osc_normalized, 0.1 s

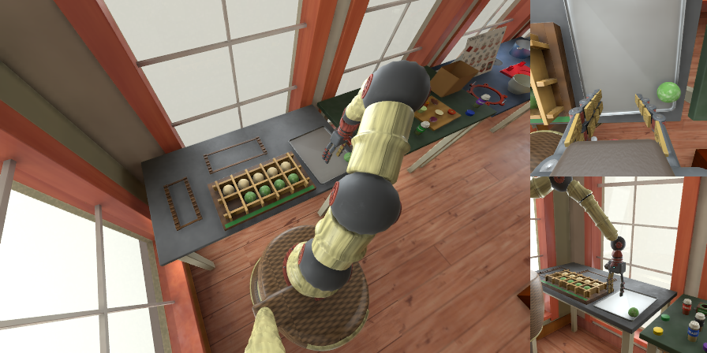R 456 -399 900, 0 1 -100, 4 -100 -1, 68. Base. Camera 38 160 1730, 46 -20 -87, -39 -92 0

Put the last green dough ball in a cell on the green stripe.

[-0.011, -0.146, -0.001, 0.000, 0.000, 0.000, -0.03, 0.000, 0.000, 0.000]
